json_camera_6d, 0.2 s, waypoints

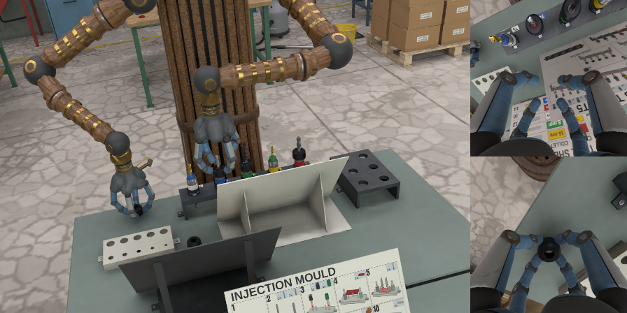R -363 194 1713, 10 84 53, 11 52 -85, 42, tips 0 -30 178, 31 0 178, 0 32 178, -31 0 178. L -49 21 1466, 10 84 54, 78 -40 48, 58, tips 0 39 179, 39 0 179, 0 -39 179, -38 0 179. Base. Camera 1884, -10 -84 -53
{"right": {"position": [-0.363, 0.194, 1.713], "rotation": [0.989, -0.145, 0.036, 0.107, 0.519, -0.848], "gripper": 0.042, "thumb": [0.000, -0.030, 0.178], "index": [0.031, 0.000, 0.178], "middle": [0.000, 0.032, 0.178], "ring": [-0.031, 0.000, 0.178]}, "left": {"position": [-0.049, 0.021, 1.466], "rotation": [-0.617, -0.372, 0.694, 0.781, -0.403, 0.478], "gripper": 0.058, "thumb": [0.000, 0.039, 0.179], "index": [0.039, 0.000, 0.179], "middle": [0.000, -0.039, 0.179], "ring": [-0.038, 0.000, 0.179]}, "base": [0.000, 0.000, 0.000]}

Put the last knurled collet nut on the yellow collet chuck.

{"right": {"position": [-0.377, 0.159, 1.690], "rotation": [0.989, -0.145, 0.035, 0.106, 0.519, -0.848], "gripper": 0.027, "thumb": [0.000, -0.019, 0.173], "index": [0.014, 0.000, 0.170], "middle": [0.000, 0.015, 0.170], "ring": [-0.014, 0.000, 0.170]}, "left": {"position": [-0.094, 0.045, 1.446], "rotation": [-0.719, -0.305, 0.624, 0.688, -0.440, 0.578], "gripper": 0.058, "thumb": [0.000, 0.039, 0.179], "index": [0.039, 0.000, 0.178], "middle": [0.000, -0.039, 0.179], "ring": [-0.038, 0.000, 0.179]}, "base": [0.000, 0.000, 0.000]}
